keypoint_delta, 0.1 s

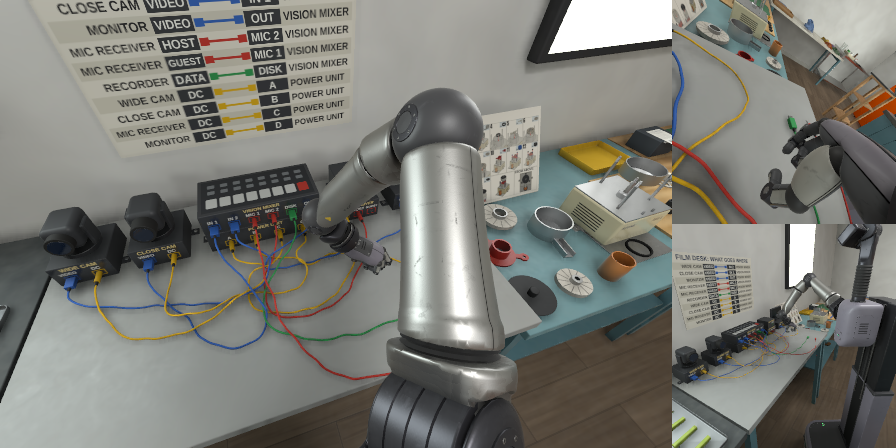R 76 563 427, 6 98 19, 96 0 -30, 13, tips 14 21 91, 14 57 91, 5 36 62, -8 34 55. Base. Head -49 45. Camera 641, 0 71 70, 100 0 0

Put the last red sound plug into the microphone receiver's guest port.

R498498498497501501505501498t500500500i500500500m500500500r500500500 B488482485
